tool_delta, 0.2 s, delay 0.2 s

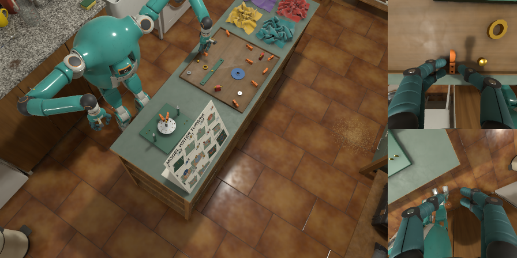R -448 1345 644, 0 100 -1, -85 0 -53, 30, tips 0 -24 146, 12 23 147, -12 23 147. L 104 1467 1261, 0 100 0, -59 0 -81, 22, tips 0 19 145, 12 -20 146, -12 -20 146. Base. Camera 1520, 2 91 42, 100 -2 0

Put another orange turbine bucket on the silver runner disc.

R500500500500500500501t500500500i500500500m500500500 L500501517500500500503t500503501i500499501m500499501 B500500500
